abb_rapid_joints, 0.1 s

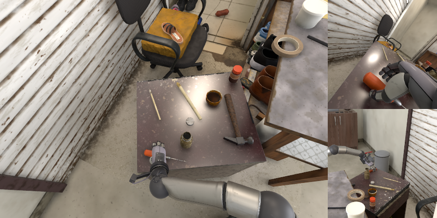R joints 120 -14 50 68 83 61 -55, 605 154 25, 32 20 -93, 84 -52 17, 42, tips 12 12 104, 18 66 105, 3 67 106, -11 66 102. Torso joints 383. Camera 412 122 768, 44 -10 -89, -35 -93 -7
MoveAbsJ [119.9,-14.4,50.2,68.2,82.5,60.6,-55.1], vmax, fine, tool0;
g_MoveTo 41.8;
Set_thumb [12.5,12.0,104.4];
Set_index [17.8,66.2,105.2];
Set_middle [3.0,66.5,105.8];
Set_ring [-10.8,66.2,102.0];
Set_torso [383.4];

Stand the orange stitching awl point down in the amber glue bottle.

MoveAbsJ [116.1,-18.8,50.8,57.8,86.6,65.1,-61.3], vmax, fine, tool0;
g_MoveTo 41.5;
Set_thumb [12.6,11.5,104.5];
Set_index [17.8,66.5,105.2];
Set_middle [3.1,66.8,105.7];
Set_ring [-10.8,66.0,102.0];
